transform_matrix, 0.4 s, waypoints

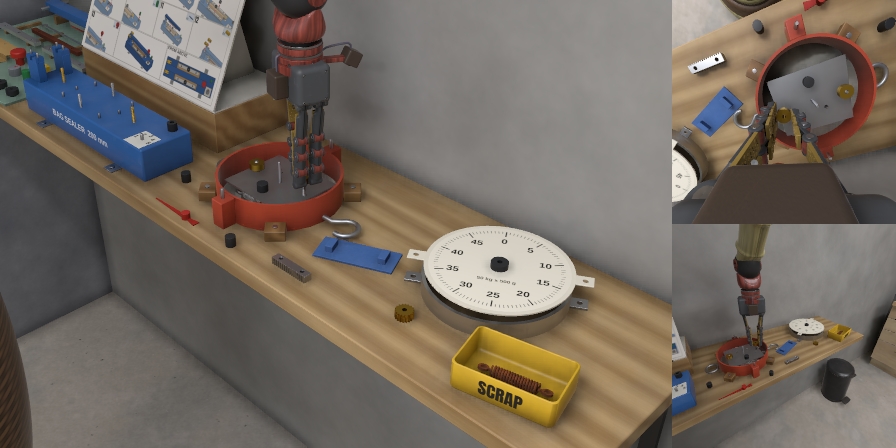R 668 -141 74, -1 0 -100, 45 89 0, 22. Camera -236 -845 723, 68 48 -55, 58 -82 0
matrix: -0.893 0.449 -0.008 0.668 0.449 0.893 0.004 -0.141 0.009 0.000 -1.000 0.074; gripper: 0.022

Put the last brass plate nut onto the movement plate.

matrix: -0.891 0.454 -0.013 0.668 0.454 0.891 0.001 -0.142 0.012 -0.005 -1.000 0.064; gripper: 0.018
